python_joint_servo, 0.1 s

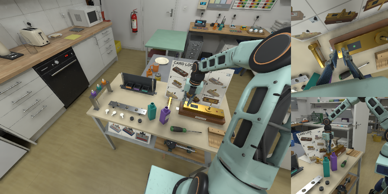R joints 16 40 27 95 -23 50 -154, 556 34 92, 0 0 -100, -9 -100 0, 19. Torso joints 405. Base. Camera -4 159 681, 65 20 -73, 30 -95 0
arm.servo_j([0.272, 0.706, 0.471, 1.662, -0.402, 0.868, -2.686])
arm.gripper.move(0.019)
torso.move(0.405)
base.move(0.000, 0.000, 0.000)

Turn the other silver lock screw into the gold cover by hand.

arm.servo_j([0.272, 0.706, 0.470, 1.662, -0.402, 0.868, -2.685])
arm.gripper.move(0.000)
